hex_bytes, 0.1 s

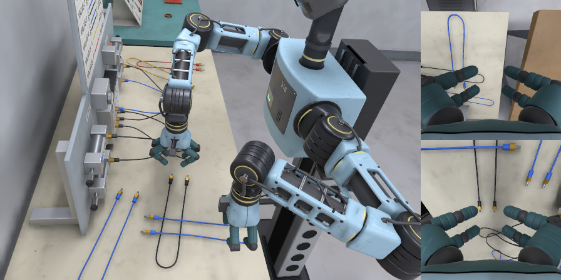R -29 718 723, 0 100 0, -100 0 4, 35, tips 19 -26 110, 19 26 110, -19 26 110, -19 -26 110. L 125 651 443, 1 100 0, 12 0 -99, 36, tips 19 26 111, 19 -26 110, -19 -26 111, -19 26 110. Base. Camera 842, 7 65 76, 99 -11 0

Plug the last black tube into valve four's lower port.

7FF80784A800800800AE8800800800800800800800800800800800800800800800800800800ACD800800800800800800800800800800800800800800800
